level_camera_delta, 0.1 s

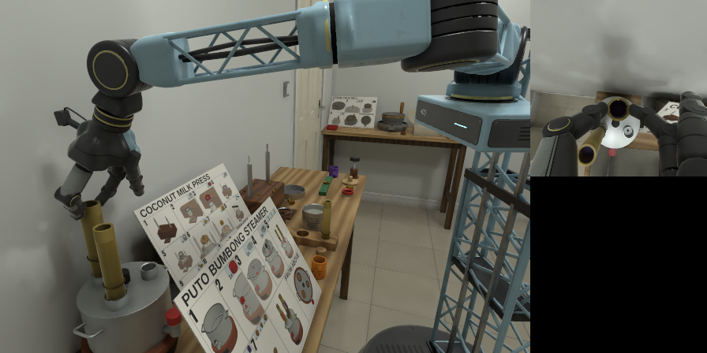R -336 254 574, -44 88 15, 30 -1 95, 32, tips 0 -29 175, 30 108 171, 0 26 178, -30 106 172. Base. Camera 605, 0 34 94, 100 1 0

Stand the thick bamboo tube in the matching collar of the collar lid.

R500510500500500500485t500515495i500501499m500477492r500504497 B500500500
